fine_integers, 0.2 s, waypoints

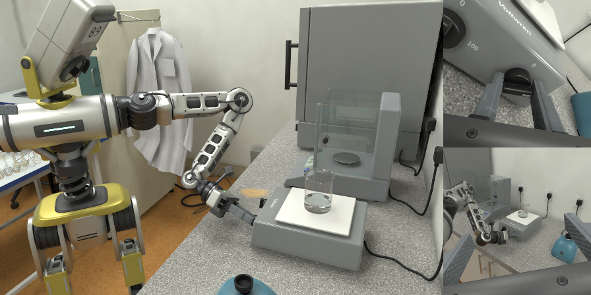R 259 -84 420, 15 99 -7, 96 -12 26, 110. L 324 446 52, 77 56 -31, 63 -58 52, 33. Camera 1058 115 600, -87 30 -38, 34 94 -4
25883,-8375,41957,-12416,-14031,-14645,11000,32410,44554,5200,-20768,-14194,-18330,3309

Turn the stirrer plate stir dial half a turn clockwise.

25898,-8342,41931,-12419,-14037,-14644,11000,32614,44687,5370,-21562,-8320,-16856,0
